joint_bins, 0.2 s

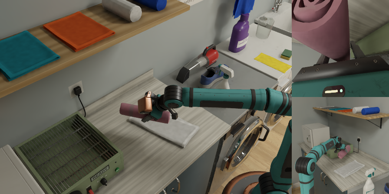R joints -39 -1 95 -18 52 10, 648 406 165, 59 17 -79, -52 83 -21, 62. Camera -61 1075 1151, 54 -51 -67, -69 -73 0

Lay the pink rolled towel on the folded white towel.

136 120 144 115 127 154 134
